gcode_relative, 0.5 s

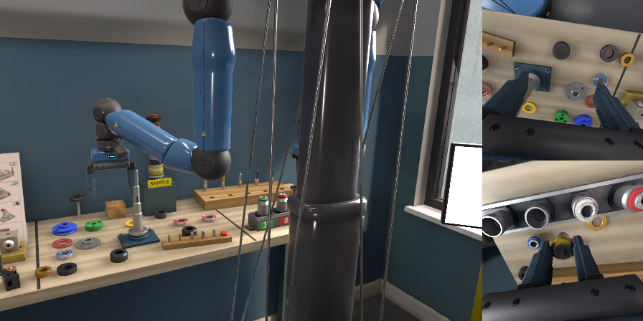R 374 -283 150, 0 0 -100, -6 100 0, 32. L 290 424 203, 0 0 -100, 0 100 0, 94. Base. Camera -784 538 548, 88 -42 -24, -43 -90 2

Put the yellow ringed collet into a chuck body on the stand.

T1 G91 G1 X-29.9 Y-34.5 Z-3.6 A0.0 B0.0 C0.0 S0.1
